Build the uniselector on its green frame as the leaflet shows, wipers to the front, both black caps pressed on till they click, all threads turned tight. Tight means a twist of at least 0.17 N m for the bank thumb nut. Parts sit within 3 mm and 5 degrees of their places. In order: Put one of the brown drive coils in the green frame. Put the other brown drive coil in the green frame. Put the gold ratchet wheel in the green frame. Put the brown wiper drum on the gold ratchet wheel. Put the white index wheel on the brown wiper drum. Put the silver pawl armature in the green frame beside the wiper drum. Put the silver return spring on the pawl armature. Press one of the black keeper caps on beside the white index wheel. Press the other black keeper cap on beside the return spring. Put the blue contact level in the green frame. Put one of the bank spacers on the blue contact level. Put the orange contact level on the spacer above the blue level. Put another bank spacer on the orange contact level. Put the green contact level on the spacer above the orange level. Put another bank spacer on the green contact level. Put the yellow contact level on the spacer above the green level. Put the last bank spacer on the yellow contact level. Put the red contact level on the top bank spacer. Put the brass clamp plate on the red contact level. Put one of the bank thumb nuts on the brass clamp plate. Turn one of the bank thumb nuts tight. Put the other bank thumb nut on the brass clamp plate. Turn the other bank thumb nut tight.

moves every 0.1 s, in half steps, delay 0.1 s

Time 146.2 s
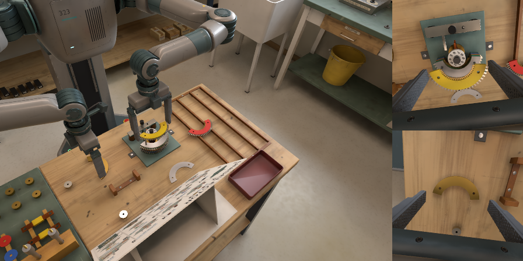C549 R425694378500600500565500424128e347614347 L474681406506600494574500567123e527612474

hold
L499500502
L501504503
L501508503
L501512503
L501512503
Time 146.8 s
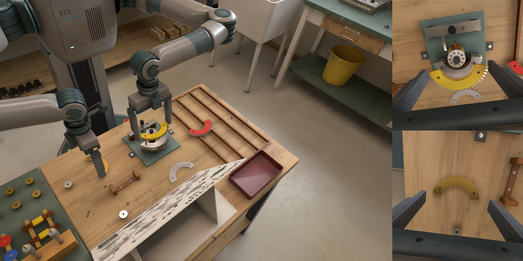C549 R425694378500600500565500424128e347614347 L474682406506600494574500567123e527613474

L499512504
L499512504
L499512504
L499510504
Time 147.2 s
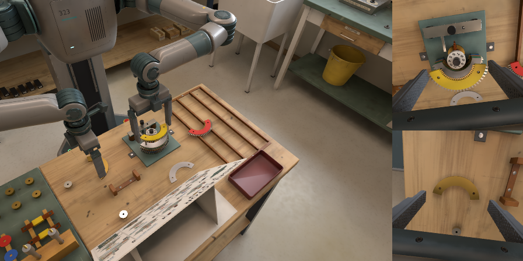C549 R425694378500600500565500424128e347614347 L474685407506600494574500567123e527614474

hold
hold
hold
L499516504500500500500
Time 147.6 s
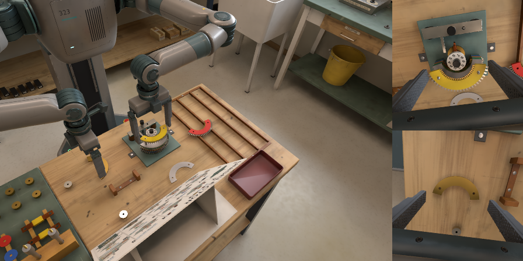C549 R425694378500600500565500424128e347614347 L474686407506600493574500567123e527615474

L499530504
L499540504506500507500
L499534502512500513500
L499522502512500513500
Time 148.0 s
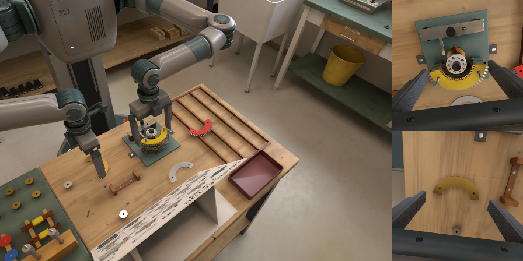C549 R425694378500600500565500424128e347614347 L474691407503600496574500567123e527619473

L499510502508500507500
hold
hold
hold
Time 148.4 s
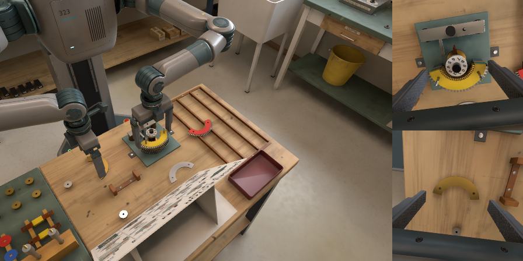C549 R425694378500600500565500424128e347614347 L474693407500600500574500567123e526620473

L501500503500500500510
hold
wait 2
L499490502
L499478502
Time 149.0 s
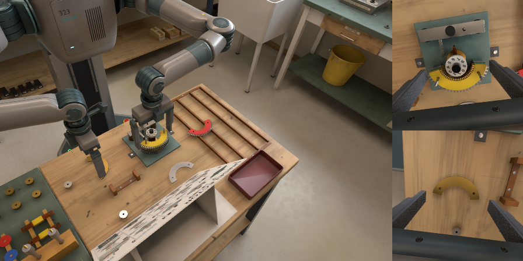C549 R425694378500600500565500424128e347614347 L474693407500600500574500567128e526620473

L510466491
L527462474500498500500
L552470447500496500500
L577484420500494500500
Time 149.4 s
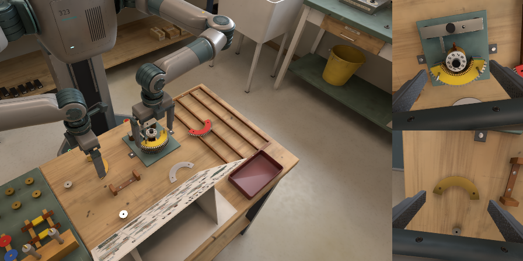C549 R425694378500600500565500424128e347614347 L476688404500600500574500567128e526617472

L593500400500492500500
L600512392498492499500
L595520399498492499500
L584526412
